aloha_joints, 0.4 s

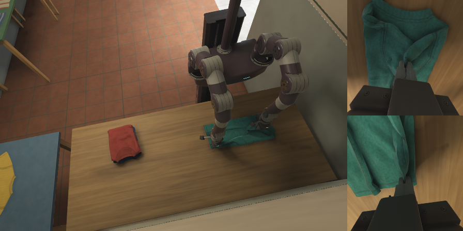R joints -5 61 41 74 -1 4 -83, 401 -158 832, 0 0 -100, 100 -2 0, 4. L joints -5 57 39 89 -1 -5 95, 361 164 853, 0 0 -100, 100 -1 0, 6. Torso joints 891. Base. Camera 737 -412 2073, -44 2 -90, 20 98 -7
[-0.083, 0.991, 0.683, 1.551, -0.009, -0.090, 1.654, 0.07, -0.090, 1.069, 0.708, 1.294, -0.011, 0.074, -1.450, 0.04, 0.891, 0.000, 0.000, 0.000]

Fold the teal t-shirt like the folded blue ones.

[-0.086, 1.015, 0.695, 1.540, -0.001, -0.115, 1.647, 0.08, -0.091, 1.070, 0.716, 1.296, -0.025, 0.058, -1.435, 0.00, 0.891, 0.000, 0.000, 0.000]
